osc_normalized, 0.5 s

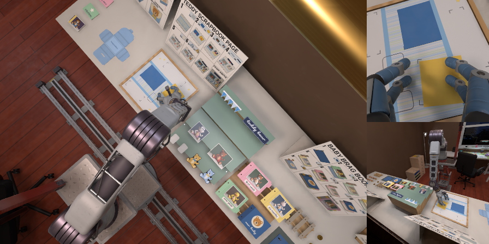R 694 230 34, 7 57 -82, 97 -22 -7, 61, tips 18 -38 147, 18 38 147, -18 41 146, -18 -40 147. Base. Camera 620 -13 1192, 3 6 -100, 75 -66 -1

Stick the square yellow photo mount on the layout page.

[-0.068, 0.017, 0.072, 0.002, 0.000, 0.008, 0.03, 0.000, 0.000, 0.000, 0.000, 0.000, 0.000, 0.000, -0.018, 0.006, 0.000, 0.000, 0.000, 0.000, 0.000, 0.000]
